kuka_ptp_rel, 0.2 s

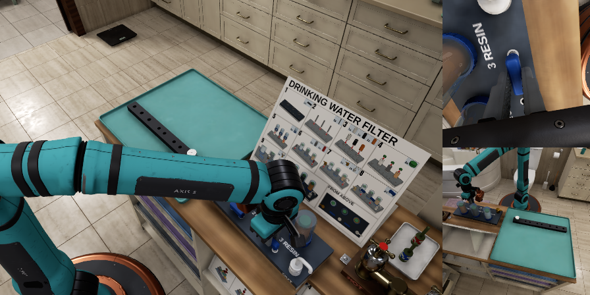R joints 50 0 109 0 71 -123, 428 -446 77, 0 0 -100, -95 31 0, 15. Camera 48 -571 844, 55 38 -74, 54 -84 -3

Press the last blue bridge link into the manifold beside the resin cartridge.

PTP_REL {A1 -0.02, A2 0.06, A3 0.23, A4 0.00, A5 -0.29, A6 0.02}
GRIP(0.0)
